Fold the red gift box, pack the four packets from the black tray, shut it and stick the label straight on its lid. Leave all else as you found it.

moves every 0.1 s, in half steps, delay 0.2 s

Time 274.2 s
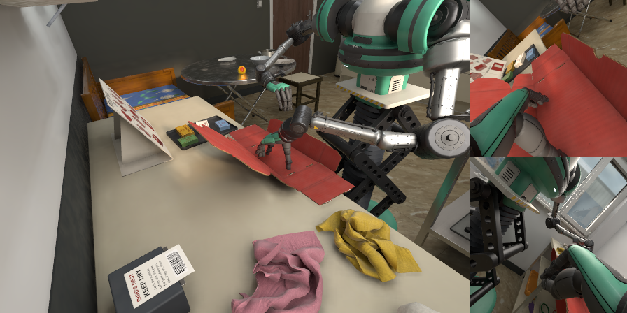C532 R548602503524586456542450424000t514539624i521548625m504550624r488551622l472553610e575541596 L526621431498600501557502418096t515511622i521396625m504393625r487393622l472396602e617582382

hold
Rt500504498 Lm501505502
hold
hold
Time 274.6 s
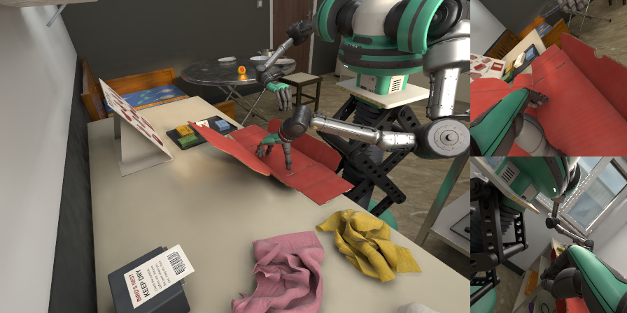C532 R548602503524586456542450424000t514539624i521548625m504550624r488551622l472553610e575541596 L526621431498600501557502418096t515511622i521396625m504393624r487393622l472396602e617582382

Ri500502500 Lm501505503
hold
hold
Lt500496501
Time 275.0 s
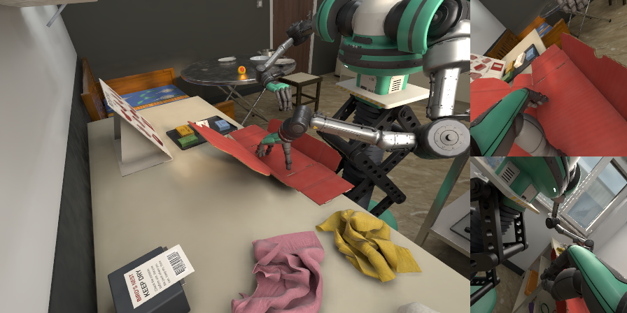C532 R548602503524586456542450424000t514539624i521548625m504550624r488551622l472553610e575541596 L526621431498600501557502418096t515511622i521396625m504393625r487393622l472396602e617582383

Rt501503499
hold
hold
hold
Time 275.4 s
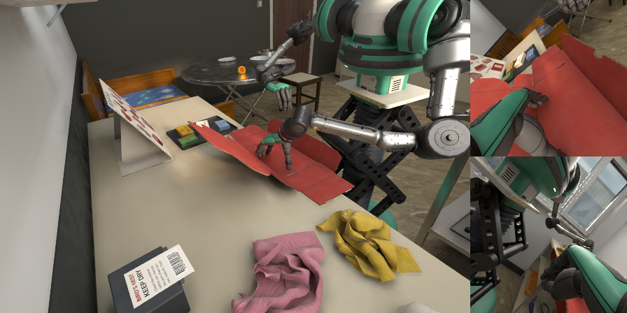C532 R548602503524586456542450424000t514539624i521548625m504550624r488551622l472553610e575541596 L526621431497600501557502418096t515511623i521396625m504394625r487393622l472396602e617582382

hold
hold
R496538500
R491576500 Lm502505502
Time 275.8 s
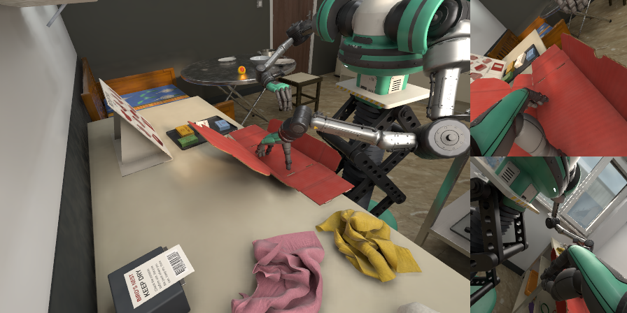C532 R548602503524586456542450424000t514539624i521548625m504550624r488551622l472553610e575541596 L526621431497600501557502418096t515511623i521396625m504394625r487393622l472396602e617582382

R480584492
R464566479
R442536464502498501500e470562453
R427510454
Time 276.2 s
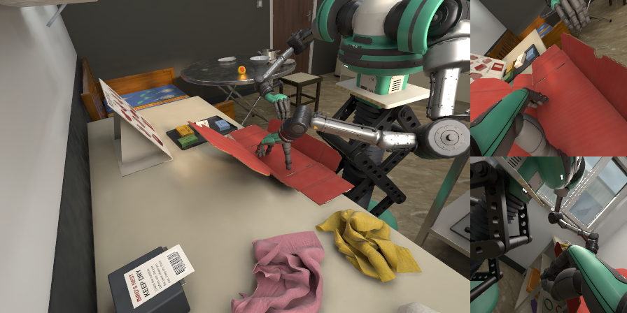C532 R546614502524586456542449424000t514539624i521548625m504550624r488551622l472553610e575551592 L526621431497600501557502418096t515511623i521396625m504394625r487393622l472396602e617582382

R422492447
R425488439
R434484431
R450484423
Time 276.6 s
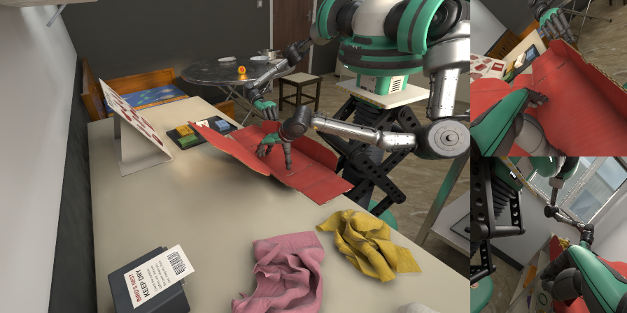C532 R531617492525586456542449425000t514539624i521548625m504550624r488551622l473553609e568564581 L526621431497600501557502418096t515511623i521396625m504394625r487393622l472396602e617582382

R476488416
R506494413e480514460
R540498426 Lm501505502
R560500445
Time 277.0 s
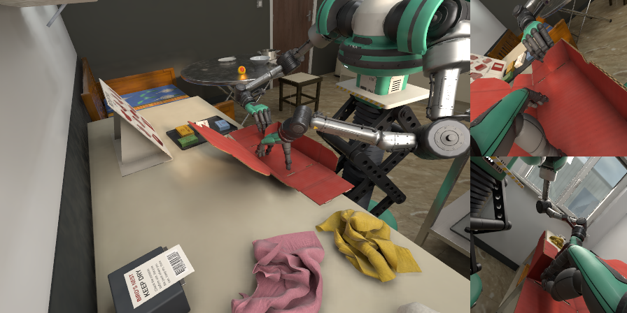C532 R524615476525586456542449425000t514539624i521548625m504549624r488551622l472553609e559570568 L526621431497600501557502418096t515511623i521396625m504394625r487393622l472396602e617582382

R544502471499502502500
R513496493
R470470514i501502500
R442444529i501502500
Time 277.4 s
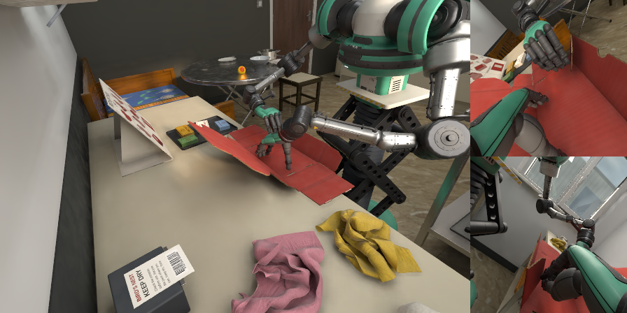C532 R532614466524587456542450424000t514539624i521548625m504550624r488551622l472553610e559572566 L526621431498600501557502418096t515511623i521396625m504393625r487393622l472396602e617582382

R429434542501502498500
R428442553501508498500
R419468553500518500500
R407494549500526500500
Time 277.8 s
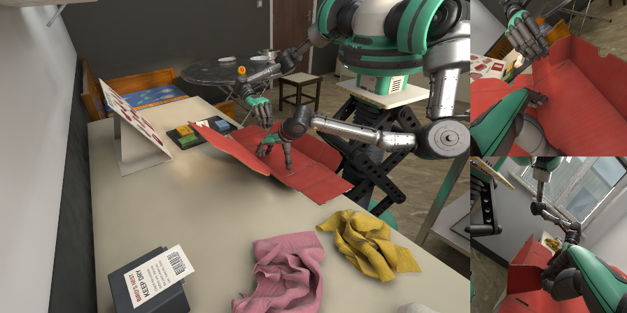C532 R522603472524587456541450424000t514539624i522548625m504550624r488551622l472553610e556568567 L526621431498600501557502418096t515511623i521396625m504394625r487393622l472396602e617582382

R402510542500532500500e490488502
R400514534498534499500
R398522515494534499500
R397528495492534498500i500502500
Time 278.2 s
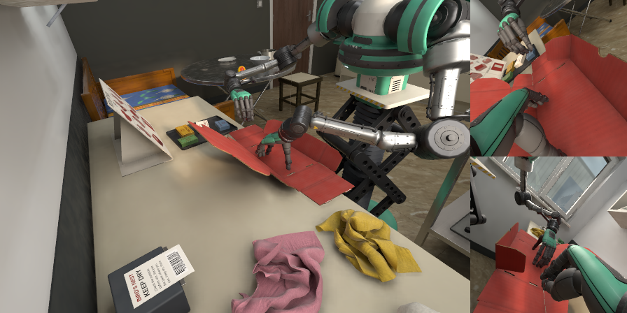C532 R502601482515586452526450418000t514539624i522548625m504550624r488551622l472553610e555565569 L526621431498600501557502418096t515511623i521396625m504394625r487393622l472396602e617582382

R396532480489534499500
R400534471488534501500
R421546457487532500500
R441554448486528502500 Lm501505501
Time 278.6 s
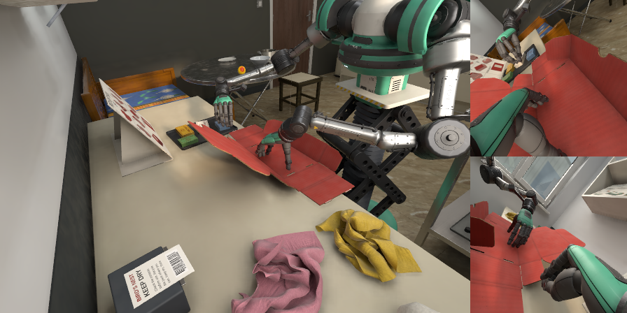C532 R481607481504582444505443418000t514539624i521548625m504550624r488551622l472553610e550567560 L526621431497600501557502418096t515511623i521396625m504394625r487393622l472396602e617582382

R468540461490518502500
Rt501504499
hold
L504522500
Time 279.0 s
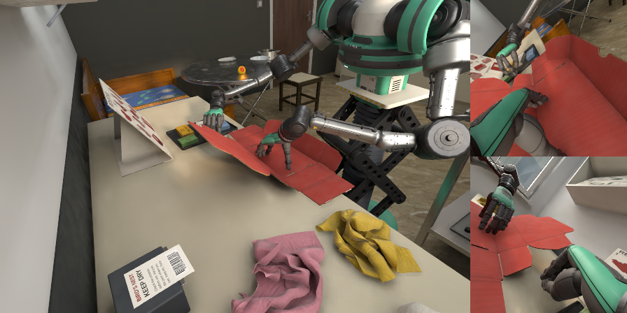C532 R470615474494578437492437423000t514539624i521548625m504550624r488551622l472553610e547571547 L526621431498600501557502418096t515511623i521396625m504393625r487393622l472396602e617582382

R498504499 Lm502505503
L504524500
hold
R498500499
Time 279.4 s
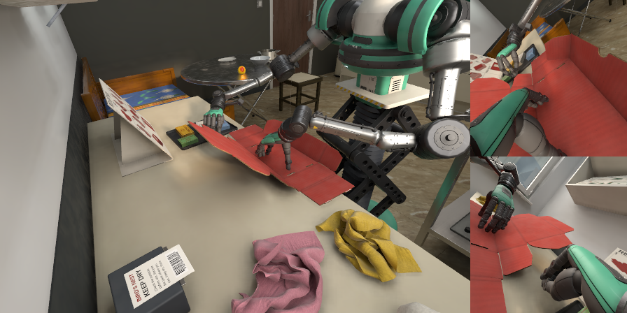C532 R471615474493578437492437423000t514539624i521548625m504550624r488551622l472553610e548571547 L526621431498600501557502418096t515511623i521396625m504394625r487393622l472396602e617582383

hold
hold
R512504477498500499500e504504502
R526506457497498501500e510510503
